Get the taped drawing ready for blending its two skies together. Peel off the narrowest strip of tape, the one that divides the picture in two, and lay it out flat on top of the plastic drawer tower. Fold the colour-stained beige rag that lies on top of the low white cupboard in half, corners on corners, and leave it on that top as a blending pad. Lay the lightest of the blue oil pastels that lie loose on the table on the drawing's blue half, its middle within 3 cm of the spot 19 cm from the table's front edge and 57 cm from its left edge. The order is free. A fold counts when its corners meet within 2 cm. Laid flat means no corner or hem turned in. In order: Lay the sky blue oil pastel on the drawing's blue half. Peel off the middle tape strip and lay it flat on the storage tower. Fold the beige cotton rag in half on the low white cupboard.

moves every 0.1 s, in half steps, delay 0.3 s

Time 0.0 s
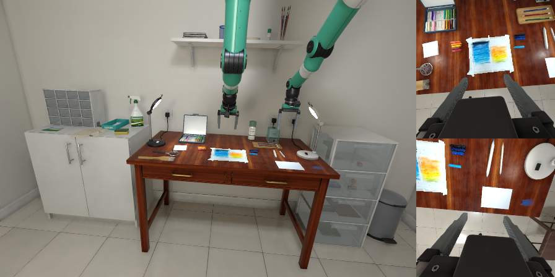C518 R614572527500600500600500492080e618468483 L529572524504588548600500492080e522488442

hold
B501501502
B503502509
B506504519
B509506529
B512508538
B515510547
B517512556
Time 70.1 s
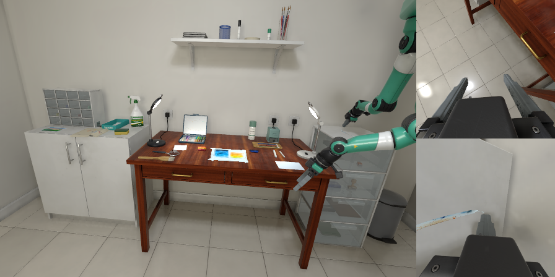C518 R761587624512576564514434574000e738528525 L606618454459588525553500585080e677534410

R501524508480500504500
R500520504484500503500
R499516503
R500512500
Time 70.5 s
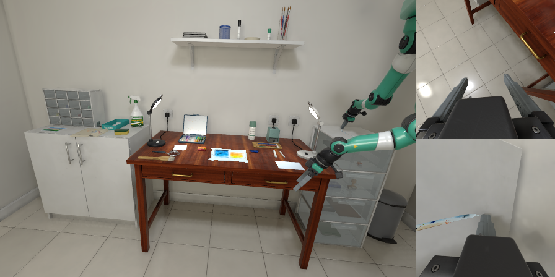C518 R761591627510582556515443581000e741521536 L606618454459588525553500585080e677534410

hold
hold
hold
R501492497508500499500
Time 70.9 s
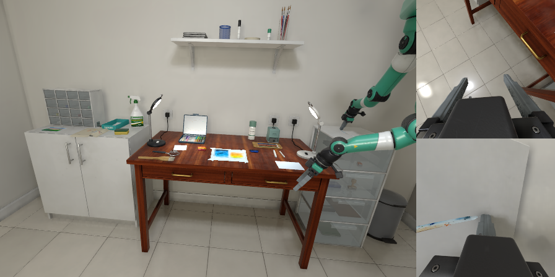C518 R761593627510585552515447583000e742518540 L606618454459588525553500585080e677534410

R501480491516500497500
R498468475524500496500
R494464457526500495500
R492464440528500494500
R491466428528500494500
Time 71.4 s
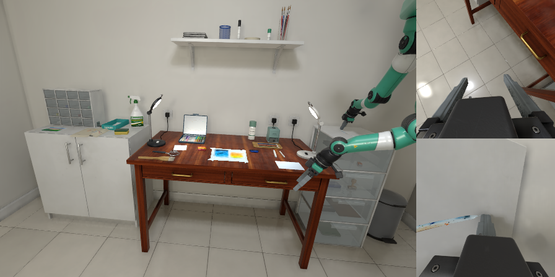C518 R761591626511581558515441580000e740522534 L606619454459588525553500585080e677534410

R490474415524500496500
R492482405518500497500
R494490400514500498500
R495496398512500497500
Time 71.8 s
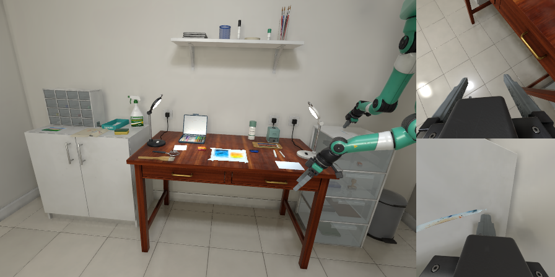C518 R760586615513571569513430570000e736531515 L606618454459588525552500585080e677534410

R497502397512498497500
R496506399510494498500
R498512405506490499500
R500516409504486500500
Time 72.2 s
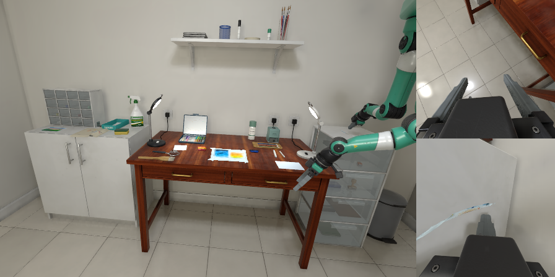C518 R759585597513565574511424564000e731534497 L606618454459588525552500585080e677534410

R500518413504482500500
R500516419504482498500
R499512442
R500506470502492499500
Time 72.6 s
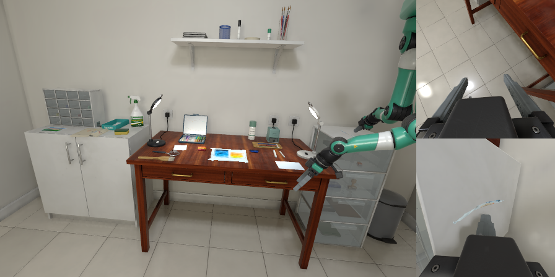C518 R759587584508564577507423563000e725533485 L606618454459588525553500585080e677534410

hold
hold
hold
hold
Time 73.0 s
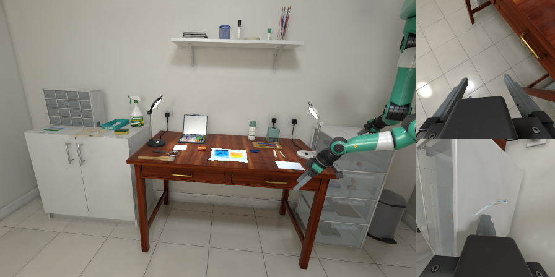C518 R759588577504562578503422562000e720533482 L606618454459588525553500585080e677534410

R499510498497502499500
R501520497
R500526496
R501524497497500499500
R501516497
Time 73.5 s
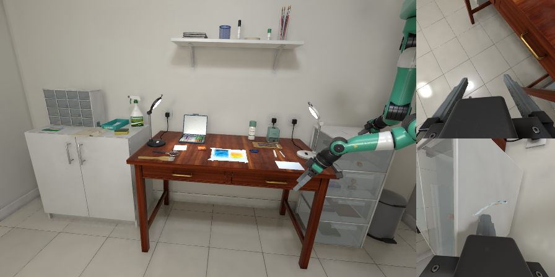C518 R759589577504563578503422563000e721533482 L606619454459588525553500585080e677534410

R499512498498502501500
R497508497498508501500
R492506497498514501500
R489504496498518501500
